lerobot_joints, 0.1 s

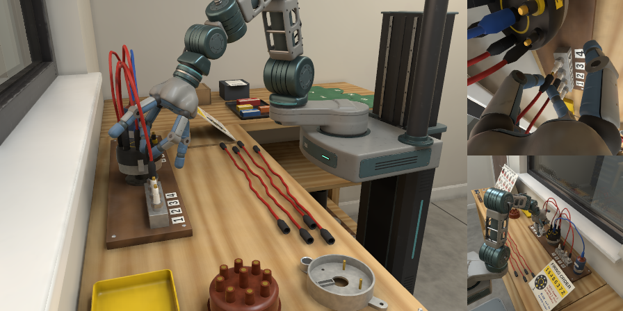R joints 23 -53 9 116 7 19 -91, 651 150 996, 57 20 -80, -43 90 -8, 11, tips 0 -15 157, 97 0 156, 0 15 158, -97 0 156. Torso joints 574. Base. Camera 755 963 1283, -32 -88 -36, -94 34 -2
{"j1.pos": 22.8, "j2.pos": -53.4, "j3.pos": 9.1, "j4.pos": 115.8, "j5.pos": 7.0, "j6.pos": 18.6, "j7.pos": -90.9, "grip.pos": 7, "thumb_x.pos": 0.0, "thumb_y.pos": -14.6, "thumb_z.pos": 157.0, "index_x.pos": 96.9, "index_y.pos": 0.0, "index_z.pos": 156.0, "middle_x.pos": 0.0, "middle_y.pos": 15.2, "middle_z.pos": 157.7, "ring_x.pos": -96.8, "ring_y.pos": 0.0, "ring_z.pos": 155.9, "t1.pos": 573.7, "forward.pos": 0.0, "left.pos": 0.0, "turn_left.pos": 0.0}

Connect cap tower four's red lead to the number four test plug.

{"j1.pos": 22.9, "j2.pos": -53.4, "j3.pos": 9.8, "j4.pos": 116.2, "j5.pos": 6.8, "j6.pos": 17.4, "j7.pos": -90.9, "grip.pos": 0, "thumb_x.pos": 0.0, "thumb_y.pos": -8.8, "thumb_z.pos": 154.4, "index_x.pos": 97.2, "index_y.pos": 0.0, "index_z.pos": 155.8, "middle_x.pos": 0.0, "middle_y.pos": 5.0, "middle_z.pos": 152.6, "ring_x.pos": -96.9, "ring_y.pos": 0.0, "ring_z.pos": 155.8, "t1.pos": 573.7, "forward.pos": 0.1, "left.pos": 0.0, "turn_left.pos": 0.0}
